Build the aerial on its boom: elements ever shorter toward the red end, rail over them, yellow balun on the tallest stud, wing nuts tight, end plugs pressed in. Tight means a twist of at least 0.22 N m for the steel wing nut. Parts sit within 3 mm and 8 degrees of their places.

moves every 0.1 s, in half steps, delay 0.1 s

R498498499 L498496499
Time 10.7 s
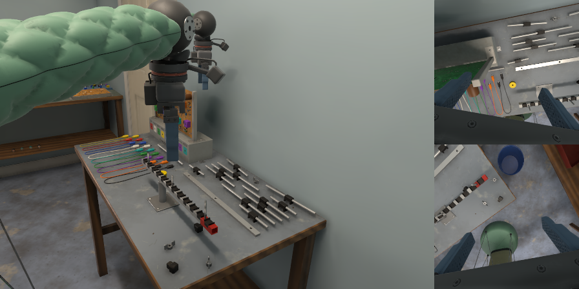C523 R479563392500600500516500401110e417525283 L489564546500600500517500401110e375526600

R505504511500504500500 L496488501
R515512529500512500497 L493476504
R531532552500520500500 L476474518500496500500
R544554572500528500479 L451480536500492500500
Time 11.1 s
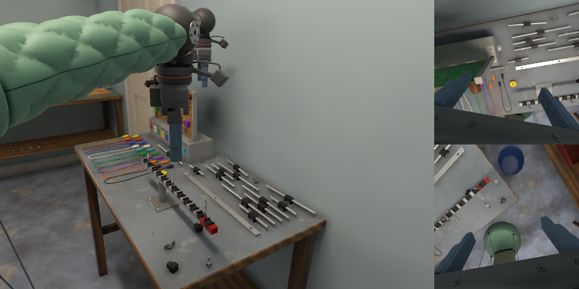C523 R481565396500600500510500401107e420525285 L488561547500600500517500401110e374525601

R551570584500534500500e565506583 L426488553500488500500
R552572588500536498479e565508589 L408494563500486500500e424516545
R549570585500534498500e562516588 L400496561500486500500e420520544
R551574582501534498479e563522592 L396494556500486500500e416526543
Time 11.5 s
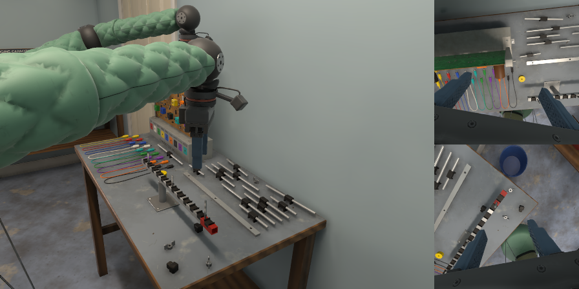C523 R493581415499600499485499401066e432525300 L471559559500600500526500403110e360527609

R552574578501534498500e559528593 L399496549500484500500e421530538
R552578578501536498480e556532597 L396496546500484502500e418536536
R552578578502536500500e553536598 L393496542500484502500e419536530
R552576578502534500496 L392496538498484500500e416538527
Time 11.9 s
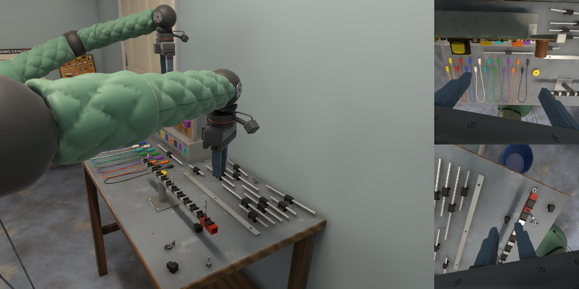C523 R505598432500600500460500409026e443529319 L449559570500600500537500407110e339534619

R552580580500534498500 L387496534498484500500e413540523
R552576580500536498500 L385496528500484502500
R552578580501536498500 L386496523500484502500
R551580574501534498500 L389496517500484502500
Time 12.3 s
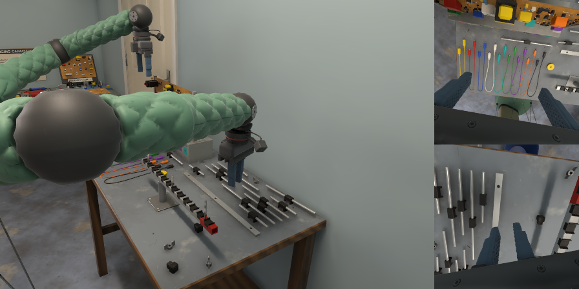C523 R517615451499600499437499423022e453537340 L424559579501600500548500412110e317544625

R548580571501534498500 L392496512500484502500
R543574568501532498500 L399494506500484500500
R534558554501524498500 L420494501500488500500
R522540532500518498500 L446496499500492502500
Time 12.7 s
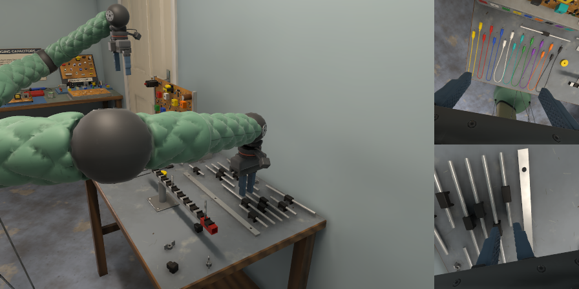C523 R527633466500600500420499440022e458548360 L402559582501600500559499419110e298556627

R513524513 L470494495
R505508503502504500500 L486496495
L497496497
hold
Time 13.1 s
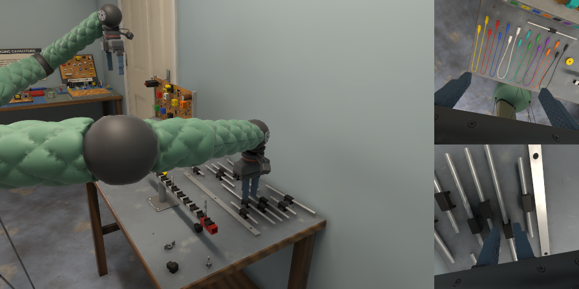C523 R530638469500600500416500446022e459553367 L397559582500600500561500421110e293560627

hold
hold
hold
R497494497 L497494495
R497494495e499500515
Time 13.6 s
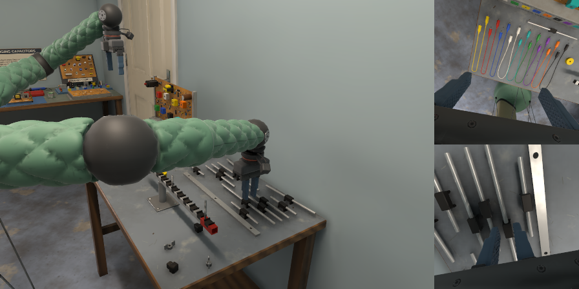C523 R530637470500600500416500445022e460553367 L397559582500600500561500421110e293560627

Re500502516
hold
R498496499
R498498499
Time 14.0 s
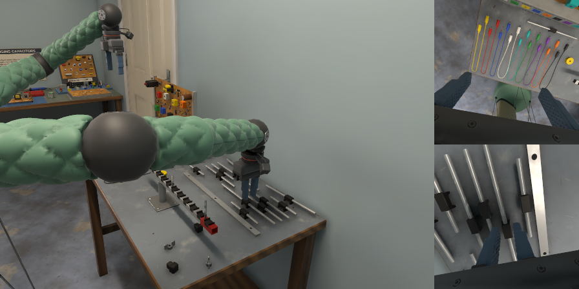C523 R530637469500600500416500445022e459552367 L396559582500600500561500420110e293560627

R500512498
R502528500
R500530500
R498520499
